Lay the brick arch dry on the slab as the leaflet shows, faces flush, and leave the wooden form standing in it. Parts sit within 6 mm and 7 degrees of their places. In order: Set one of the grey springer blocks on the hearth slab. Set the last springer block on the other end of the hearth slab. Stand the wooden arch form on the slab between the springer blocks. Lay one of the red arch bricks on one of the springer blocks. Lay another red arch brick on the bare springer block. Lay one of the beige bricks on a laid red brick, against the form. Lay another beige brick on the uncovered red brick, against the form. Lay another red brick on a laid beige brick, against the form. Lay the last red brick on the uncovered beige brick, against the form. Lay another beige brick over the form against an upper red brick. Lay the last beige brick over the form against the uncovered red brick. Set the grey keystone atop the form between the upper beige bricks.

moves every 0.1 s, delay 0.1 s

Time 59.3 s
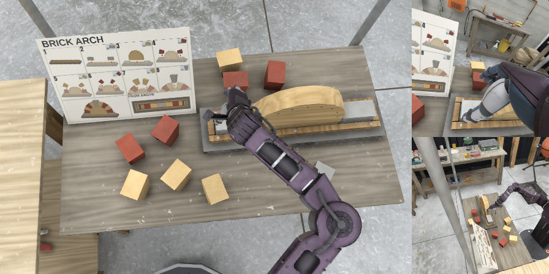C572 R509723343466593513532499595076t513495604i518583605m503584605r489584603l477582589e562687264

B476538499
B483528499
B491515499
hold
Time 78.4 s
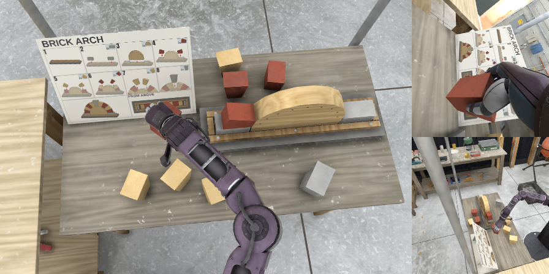C572 R470734340511595528419492558048t513510605i517571605m503571605r490571602l477572592e525684263

R500470498e500474500
R500474498e500476500
R499476498e500478500
R499480498e500480500
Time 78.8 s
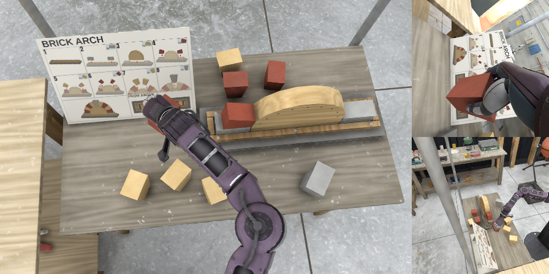C572 R470723340511596528419492558048t513510605i517571605m503571605r490571602l477572592e525674263

R499487498e500487500
hold
hold
hold
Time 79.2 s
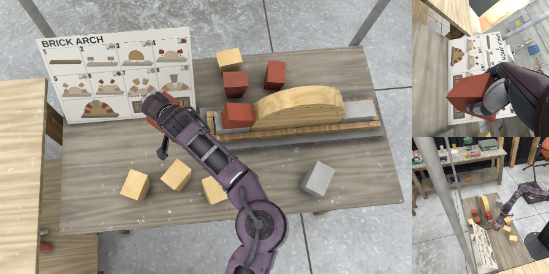C572 R470720340511595528419492558048t513510605i517571605m503571605r490571602l477572592e525669263

hold
hold
R499497498 B501499499
B505495497
B511489492
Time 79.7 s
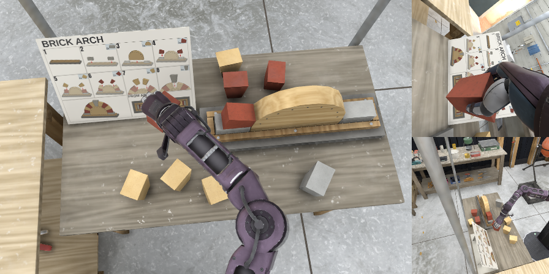C572 R470719340511595528419492558048t513510605i517571605m503571605r490571602l477572592e525669263

B518481487
B525474483
B530469480
B535464476
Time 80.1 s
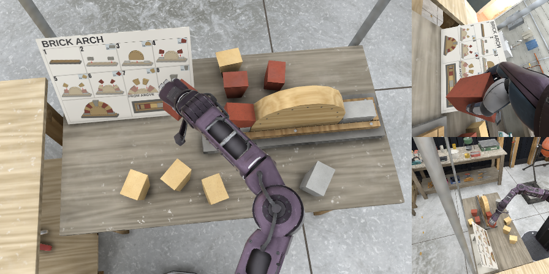C572 R483719350512595527421492561048t513510605i517571605m503571605r490571602l477572592e533669270

B539459472
B543454469
B546451468
B547451467
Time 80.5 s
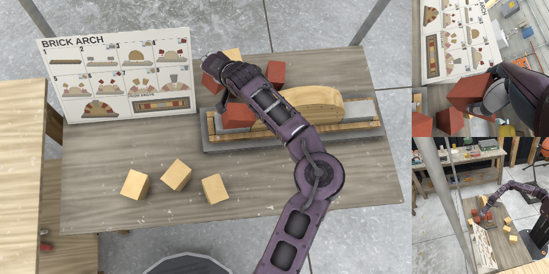C572 R511720370514595526427492568048t513510605i517571605m503571605r490571602l477572592e553669285

B548450466
B548449466
B547450467
B544453469
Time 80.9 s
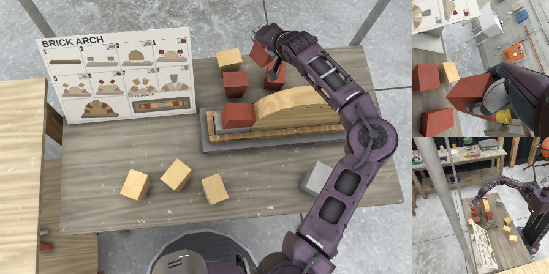C572 R546720391517595525434492575048t513510605i517571605m503571605r490571602l477572592e579669302

B541456471
B538459473
B533465477
B529471480
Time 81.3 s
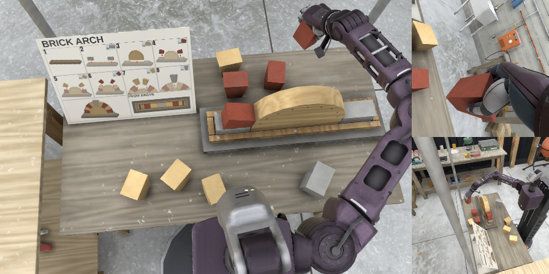C572 R578720405519596523440492580048t513510605i517571605m503571605r490571602l477572592e604669314

B523477484
B516483489
B509490494
hold
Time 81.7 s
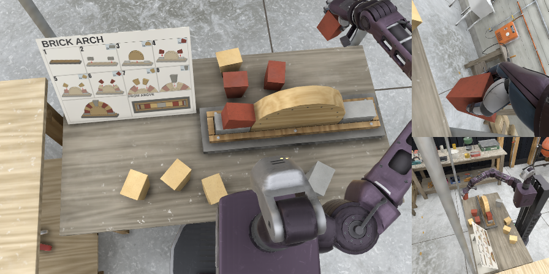C572 R593720412520596522444492582048t513510605i517571605m503571605r490571602l477572592e618668320

hold
hold
hold
hold
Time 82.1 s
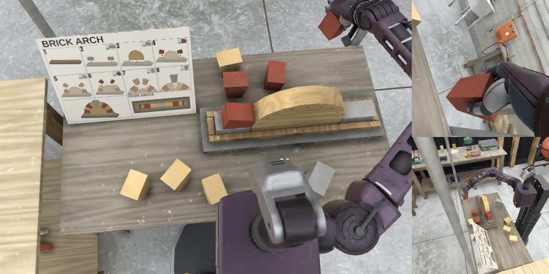C572 R594719411520595522444492583048t513510605i517571605m503571605r490571602l477572592e619669320

hold
hold
hold
R501491495499501503500
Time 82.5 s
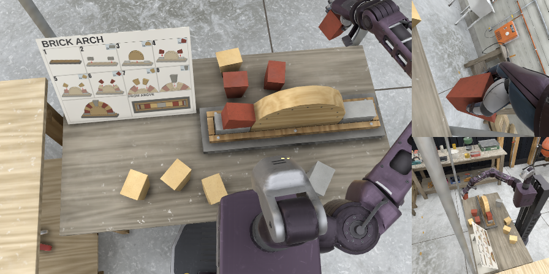C572 R595720412520596522444492583048t513510605i517571605m503571605r490571602l477572592e619669320

R505486491498502506500
R511483485497502509500
R515485479496503511500
R521489473494504514500
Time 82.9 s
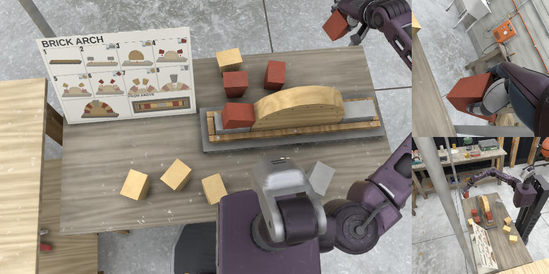C572 R597716409513597519446491584048t513510605i517571605m503571605r490571602l477572592e622668318

R525493468493505516500
R527498466493505517500i501476496r500493500l500499500
R527502467493505517500
R527505467492505518500
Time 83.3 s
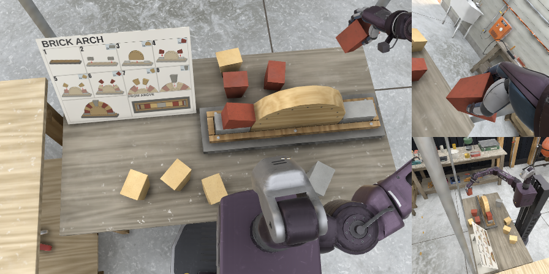C572 R606714397493599511454487588048t512510604i517571605m503571605r490571602l477572592e631671307

R526507467492506518500
R524509467492506518500
R522511467492506517500
R520513468492506517500
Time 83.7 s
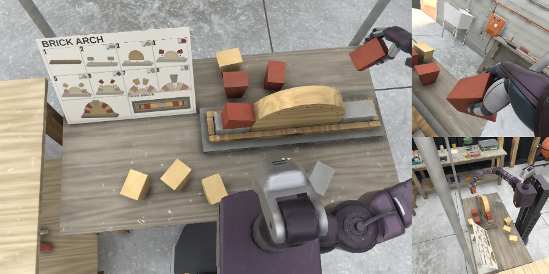C572 R617718383467594501466487593048t511509604i518570606m503571605r490572602l477572592e638677296

R518515468492506517500
R513519469492506517500t505545483i499477496r500493500l500497501
R508521470492506517500
R503524472492506517500
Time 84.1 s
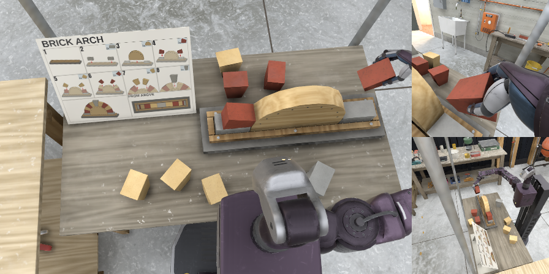C572 R623726370445584495476490597048t511509604i518570606m503571605r489572602l477572592e641681287

R500525475492506516500l500499500
R498523479493506514500
R497520483494505512500
R495516487496503509500
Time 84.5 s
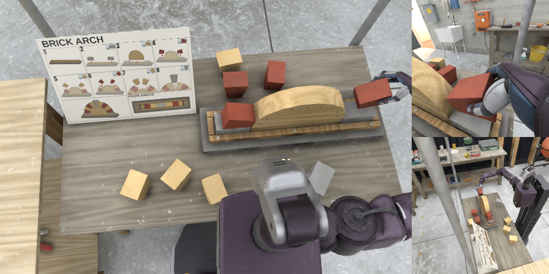C572 R622734362430571493485495599048t511509604i517570605m503571605r489571603l477572592e643685281

R495513491497502506500
R496506495
hold
hold
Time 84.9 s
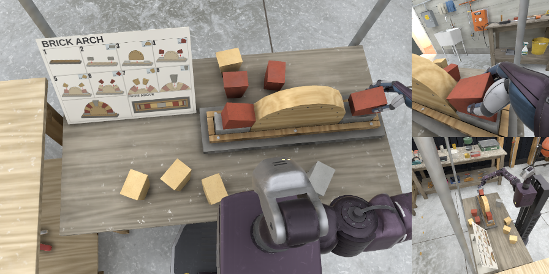C572 R621740358423564493489498599048t511509604i517570605m503571605r489571603l477572592e643686280

Rt506545483l499498500
hold
hold
Rl500497500
R498498500
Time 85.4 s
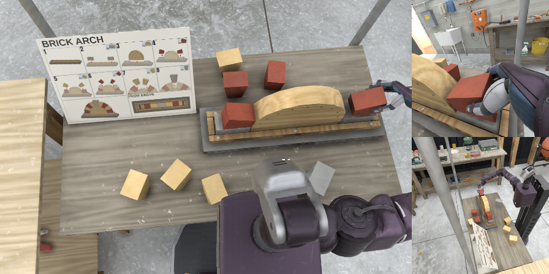C572 R621740358423564493489498599048t512509604i517571605m503571605r489571603l476571592e643686280

hold
R498498499
Rl500497501
hold
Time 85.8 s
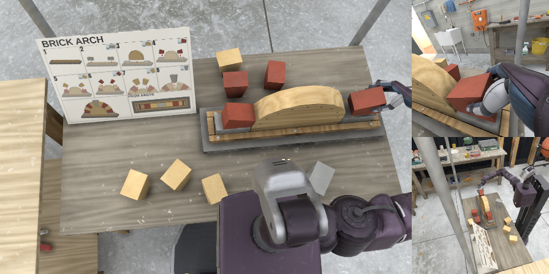C572 R620740358424564493489498599048t513509604i517571605m503571605r489571603l476571591e643686280

hold
R496502500500500501500
R493506500499501502500l500499500
R492510500
R492509499
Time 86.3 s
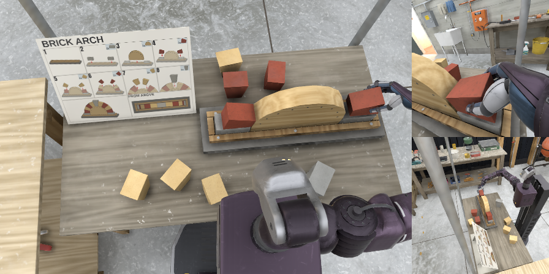C572 R619742358423563493489499599048t513509605i517570605m503571605r489571603l476570592e642688280

R493507499
R494504499
R496501499
R497500499
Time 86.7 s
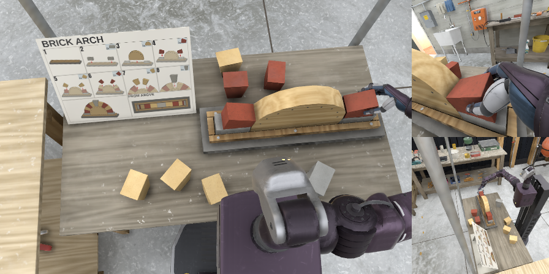C572 R617745358422563493490499599048t513509604i517571605m503571605r489571603l476571592e642690281

hold
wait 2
R499499499t502525495i500488499m500492499r500497500
Rt500499500i500499500m500499500r500499500l500501500
Rt500498500i500502500m500502500r500502500
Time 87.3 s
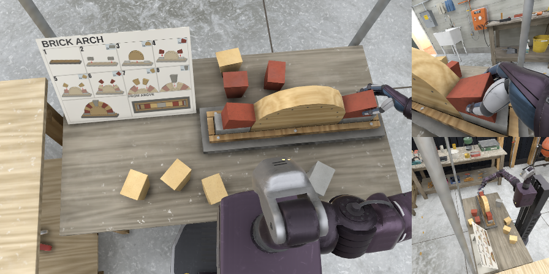C572 R616746358422563493490499599049t513509604i517571605m503571605r489571603l476571592e642690281

Rt500497500i500504500m500504500r500505500l500504500
Rt501489499i500511500m500511500r500511500l500508498
Rt501488499i500512500m500512500r500510500l500508498
Rt500493500i500506500m501505500r500504499l501504498
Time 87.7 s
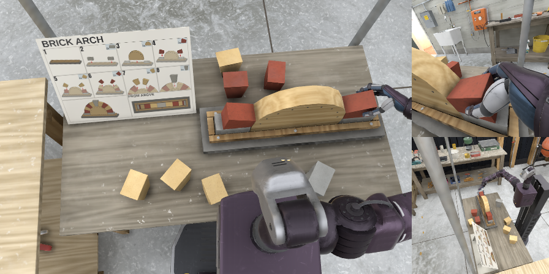C572 R616746358422562493490499599059t513504604i517576606m503576606r489576603l476576591e642690281

Rt499500500i500498499m501498499r501499499l500502499
R503496500t500499501i501500500m500501500r501502500l500504498
R511490501i500502500l500502499e500502499
R515483502t500498500m500503500r500503500l500502500e500502498
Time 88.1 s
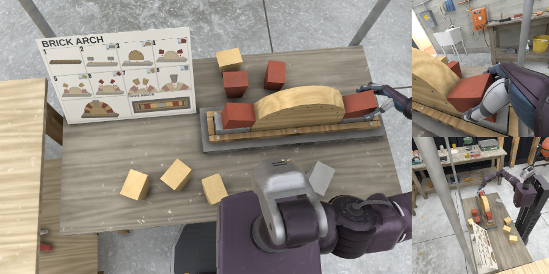C572 R617745358422562493490499599071t512497604i517581605m503580605r490581602l477581589e642690281

R513479503e500498498
R499474504l500501500
R478471505
R461469506l500502499
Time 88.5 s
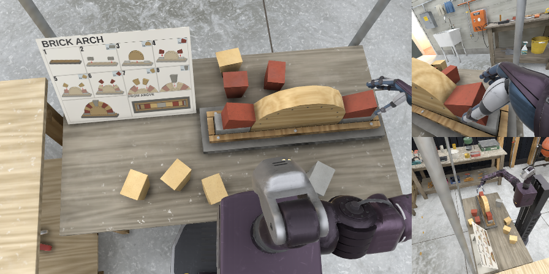C572 R621738359422563493490499599076t513495604i517584606m503583605r490584602l477582589e642689280

R452468506500499500500
R449467506500496499500
R447467507501490498500
R446470506501486496500
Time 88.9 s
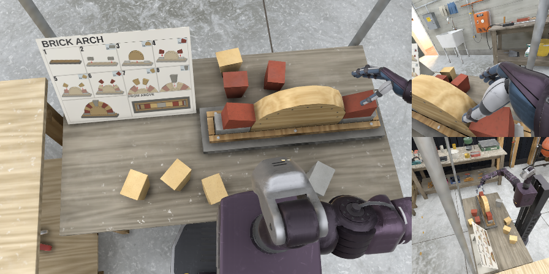C572 R604725362423563491488499599076t513495604i517584606m503583605r490584602l477584588e643685278

R444475504501485496500
R442479501501485496500e492499528
R441484497501485496500e490498530
R440490493502485496500e489499529
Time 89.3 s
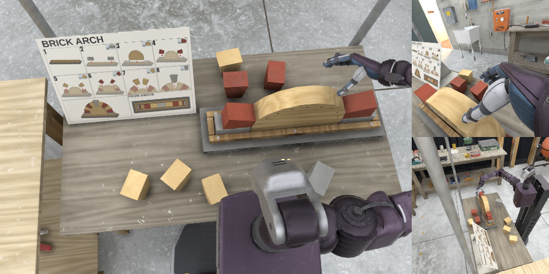C572 R582715363430567477468499595076t513495604i517584606m503583605r490584602l477584588e641686288

R440496490502485496500e487500530
R440502487502485496500
R441506484502485496500
R442511482503486497500
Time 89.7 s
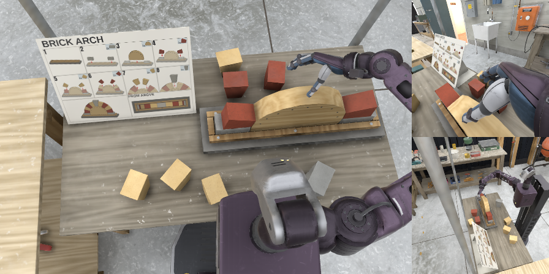C572 R559713360440572465449500586076t513495604i517584606m503583605r490584602l477584588e635686300

R444514480503486497500
R445516478503486497500
R445517478503486497500
R446518477503486497500e469506531
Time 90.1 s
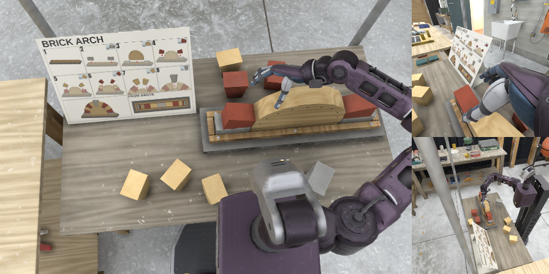C572 R537719352451576457433499574076t513495604i517584606m503583605r490584602l477584588e627689313

R446517476503486497500e466503531
R446517476504487497500
R446517475504487498500
R446516474504487498500
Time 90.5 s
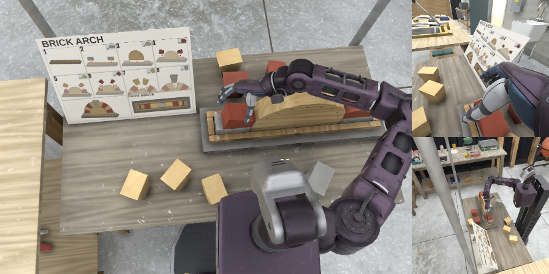C572 R516726343464580452420500560076t513495604i517584606m503583605r490584602l477584588e613691326

R446517473504487498500
R447516473505488497500e448505521
R448517473505488497500e445503518
R448516472505489498500
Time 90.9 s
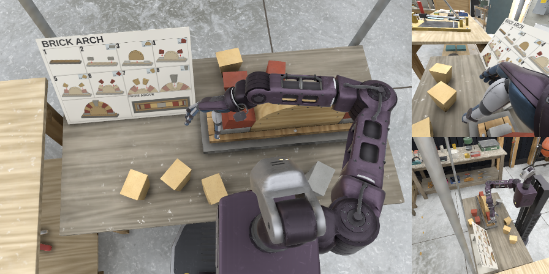C572 R495733333475583451411500545076t513495604i517584606m503583605r490584602l477584588e593694336

R449516472504492499500
R449517472
R449518471501499500500
R450518471e449519493
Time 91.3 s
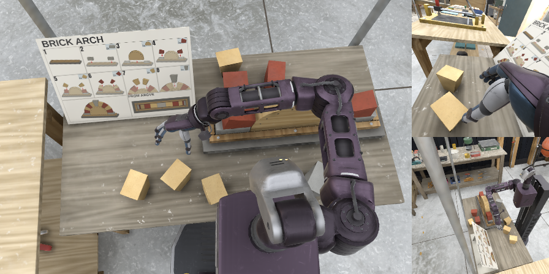C572 R477739324483586452406500534076t513495604i517584606m503583605r490584602l477584588e571697340

R453517473e454532485
R461516477e461540479
R471515482e472536479
R482511488e483523485
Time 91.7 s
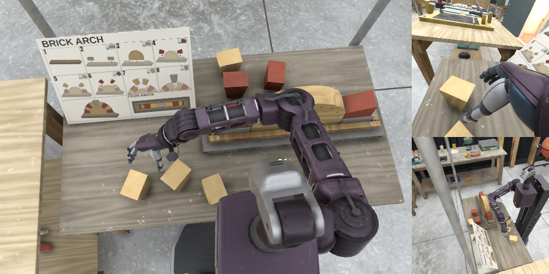C572 R456747312484586452406500533076t513495604i517584606m503583605r490584602l477584588e552708335

Re492512492
R498501498
hold
hold
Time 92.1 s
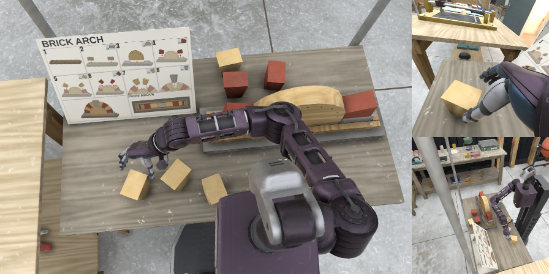C572 R451750309483586453406500534076t513495604i517584606m503583605r490584602l477584588e548714331

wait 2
R501501500
hold
R501501500
hold
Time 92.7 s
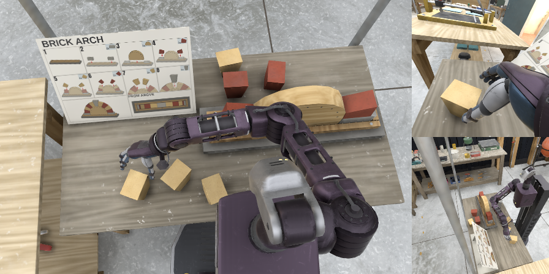C572 R452750309483586453406500534076t513495604i517584606m503583605r490584602l477584588e548715331

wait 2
R498506497
R496513493e496513492
R494519490e495521486
R495520488t500505500i500496500m500496500r500496500l500497501e495521485
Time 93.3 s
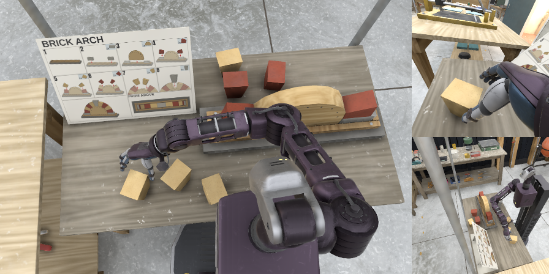C572 R452751308483586453406500534076t513495604i517584606m503583605r490584602l477584588e548717329

R496519489e496520484
R497518490l500498501e496520484
R497514492t500510501i500497500m500497500l500499501e497516487
R498510493t500501500i500499500m500499500
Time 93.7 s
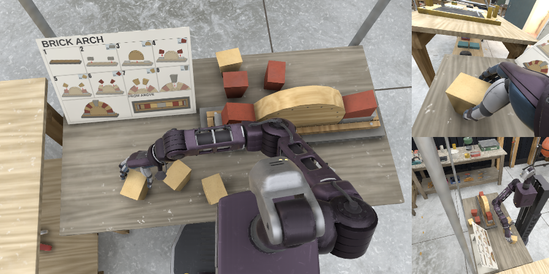C572 R449760304483586453406500534067t513499604i517580606m503580605r490580602l477581589e546725323

R499506496t500499500
hold
hold
Rt500504500i500497500m500495500r500495500l500496502
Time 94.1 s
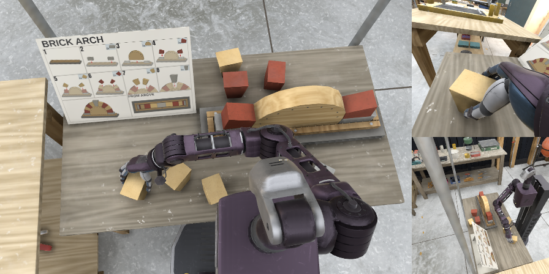C572 R449763302483586453406500534065t512501605i517578606m503579605r490580602l477580590e546728321

Rt500504500
Rm500495500r500495500l500496502
Rt500504500i501497500m500495500r500495500l500493501
Rm500495500r500495500l500494500
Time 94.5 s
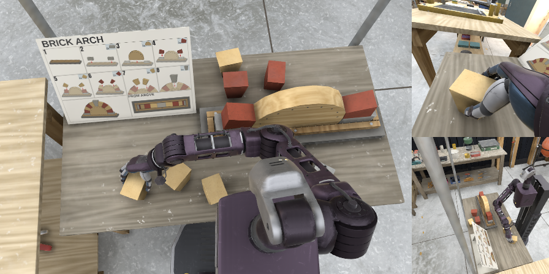C572 R449763302483586453406500534058t513504605i517576606m503574605r490575602l477576591e546728321

Rt500504500i500497500m499500500r500495500
Rt500503500i500497500m500501500r500501500
Rt500500499i500497500l499497499
Ri500501500r499500500l499500500
Rt501516499i500493500m500495500r500498500l500501500
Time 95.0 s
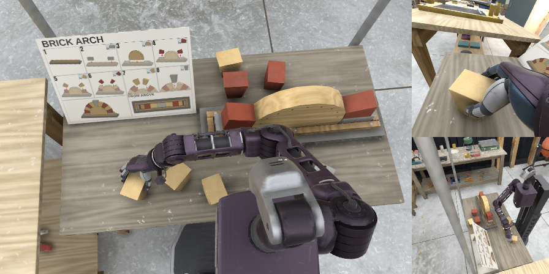C572 R449763302483586453406500534054t513507604i518573606m503574605r490573602l477568591e546727321

Rt502533493i499483498m500490498r500496500
Rt504543486i499476496m500486497r501493500
hold
Rt504543484i500474495m500484497l500497500
Rr500493499
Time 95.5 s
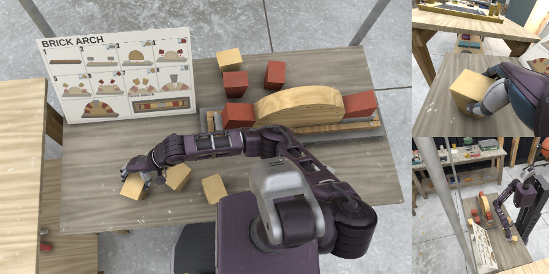C572 R449763302483586453406500534049t513511604i517572606m503572605r490572602l477570591e546728321

hold
Rm501484497
hold
R499497500
R499493500
R500485500501501499500
R502477502502502499500
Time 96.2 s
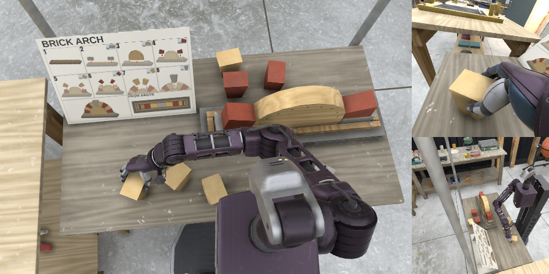C572 R449762302483586453406500534048t513510605i518572606m503572605r489572602l477567591e546727321

R506470507504504498500
R511467515507507497500
R515466522509509495500
R519463528511512493500e507467523
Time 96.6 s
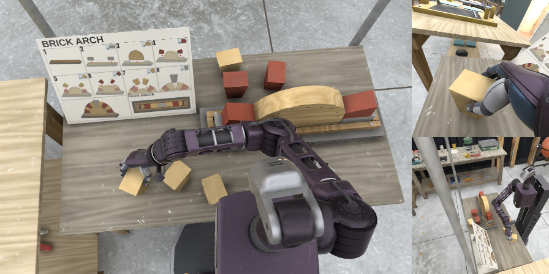C572 R450754304483589457407501537048t513510605i518572606m503572605r489572602l477567591e546723325

R522461530512513492500e508450529
R526461530512514492500e511436531
R530464528511514491500e512428527
R533466525510515491500e513425520
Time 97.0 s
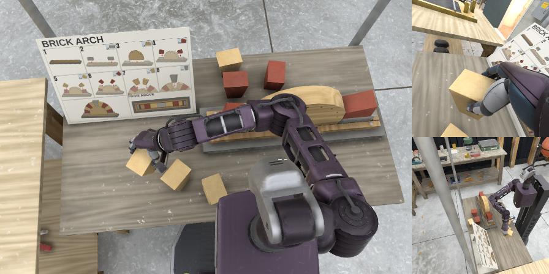C572 R458740316486595473415502552048t513510605i518572606m503572605r489572602l477567591e550706335

R535468523510515490500e514428513
R536470521509515490500e512432505
R538473520509515489500e512434499
R539473519508515489500e512433493
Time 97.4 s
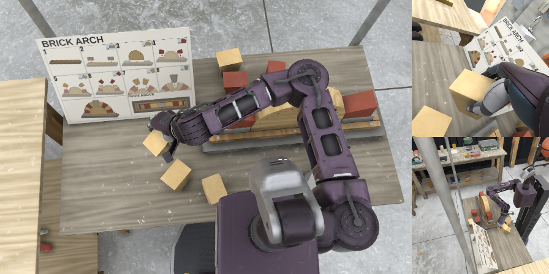C572 R474727327496599490429504571048t513510605i518572606m504572605r489572602l477567591e556678341

R540476517508516488500e510433487
R540478517507516488500e508434481
R541482517507515488500e506439477
R541485518507515488500e504447475
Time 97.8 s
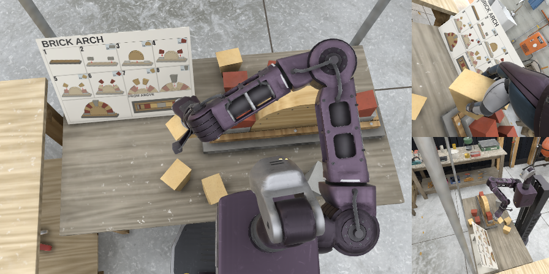C572 R490718334509600500446505584048t514510605i518572606m504572605r489572602l477567591e560653337

R540491518507515487500e499457475
R539497519507516487500e497472482
R537505518506515487500e496488492
R535511517505514486500t501543483m500485497e497505503
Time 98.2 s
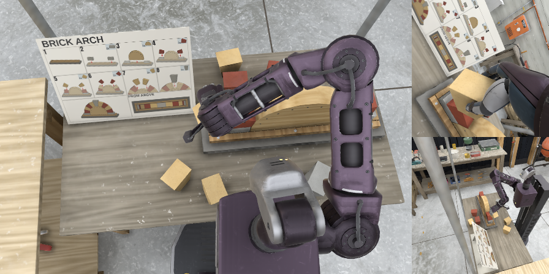C572 R506715342526596506465504594048t514510605i518572606m504572605r489571602l477567591e561636328

R531516515505513487500
R525517513504511488500e489510504
R519514510504509490500e485504500
R513512506503507492500e484503499
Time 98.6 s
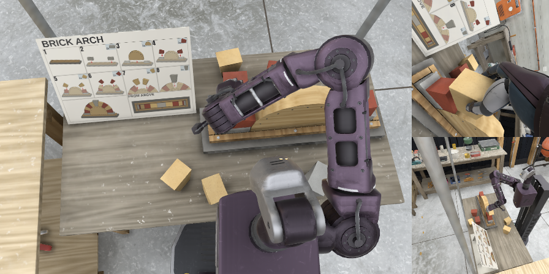C572 R518720347541591505481502598048t514511605i518572606m503572605r489571602l477567591e559639330

R507508502502505495500e487502499
Re493501499
hold
R500498499t500543484r501493500
